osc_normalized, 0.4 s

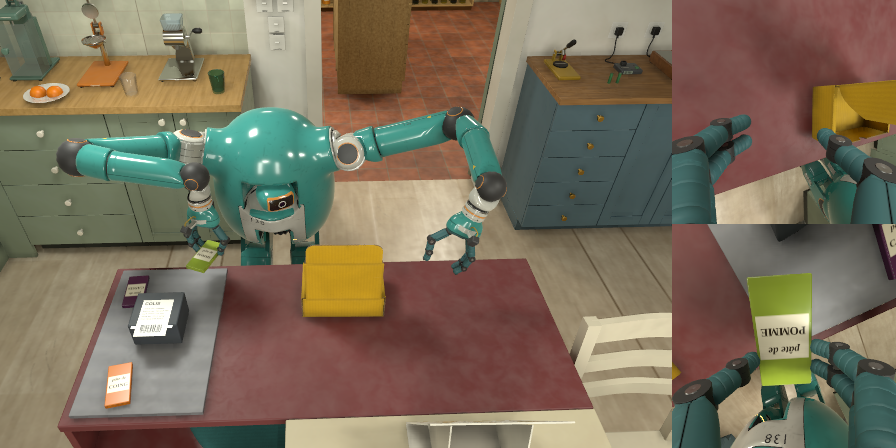R 329 -157 123, 1 1 -100, -41 -91 -1, 50, tips 0 -33 145, 12 34 146, -12 34 147. L 433 460 153, 15 -40 -90, -10 -91 39, 68, tips 0 43 145, 12 -42 147, -12 -41 147. Base. Camera 1412 144 1113, -76 3 -64, 4 100 0

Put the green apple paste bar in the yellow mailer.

[-0.020, 0.568, 0.011, 0.004, 0.004, 0.149, 0.45, 0.000, 0.000, 0.000, 0.000, 0.000, 0.000, 0.000, 0.000, 0.000, 0.000, 0.000, 0.000, 0.000, 0.000, 0.000, -0.07, 0.000, 0.000, 0.000, 0.000, 0.000, 0.000, 0.000, 0.000, 0.000, 0.000, 0.000, 0.000]
